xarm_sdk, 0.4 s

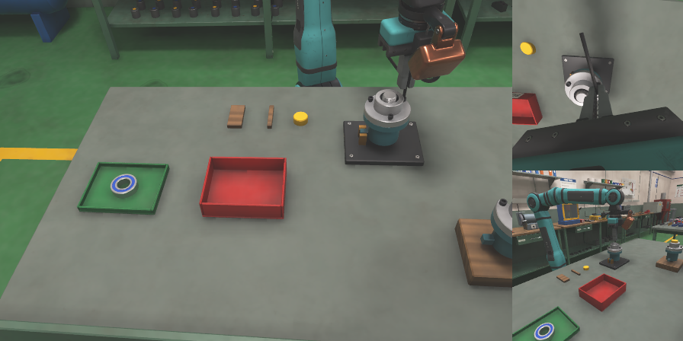R 451 177 144, 1 0 -100, -35 94 0, 4. Camera 1178 55 662, -67 -16 -73, -16 98 -7
arm.set_servo_cartesian([451.5, 177.1, 144.3, 180.0, 0.5, -159.3])
arm.set_gripper_position(33)

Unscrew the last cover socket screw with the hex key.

arm.set_servo_cartesian([451.7, 180.9, 144.4, 180.0, 0.5, -216.6])
arm.set_gripper_position(3)
